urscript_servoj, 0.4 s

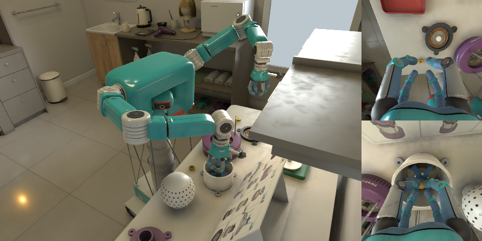R joints 95 40 -82 78 -80 85 5, 532 -132 77, -3 0 -100, -62 -78 2, 16, tips 0 -13 123, 13 0 123, 0 16 124, -16 0 124. L joints 123 76 -107 106 -62 81 8, 445 297 196, 0 -1 -100, 79 -61 1, 29, tips 0 21 123, 21 0 123, 0 -21 123, -21 0 123. Torso joints 345. Base. Camera 961 -734 783, -60 58 -55, 72 69 -6
servoj([1.6522, 0.6923, -1.4231, 1.3593, -1.3972, 1.4906, 0.0875]) # right
rq_move(222) # right
set_thumb([0.000, -0.013, 0.123]) # right
set_index([0.013, 0.000, 0.123]) # right
set_middle([0.000, 0.016, 0.124]) # right
set_ring([-0.016, 0.000, 0.124]) # right
servoj([2.1391, 1.3255, -1.8700, 1.8506, -1.0798, 1.4060, 0.1468]) # left
rq_move(197) # left
set_thumb([0.000, 0.021, 0.123]) # left
set_index([0.021, 0.000, 0.123]) # left
set_middle([0.000, -0.021, 0.123]) # left
set_ring([-0.021, 0.000, 0.123]) # left
set_torso([0.345])
set_base([0.000, 0.000, 0.0000])

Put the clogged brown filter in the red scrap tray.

servoj([1.7121, 0.8412, -1.3696, 1.5207, -1.3319, 1.5752, 0.0705]) # right
rq_move(198) # right
set_thumb([0.000, -0.021, 0.123]) # right
set_index([0.020, 0.000, 0.123]) # right
set_middle([0.000, 0.021, 0.124]) # right
set_ring([-0.021, 0.000, 0.123]) # right
servoj([2.1398, 1.3253, -1.8698, 1.8515, -1.0798, 1.4062, 0.1480]) # left
set_middle([0.000, -0.020, 0.123]) # left
set_base([0.000, 0.000, 0.0004])
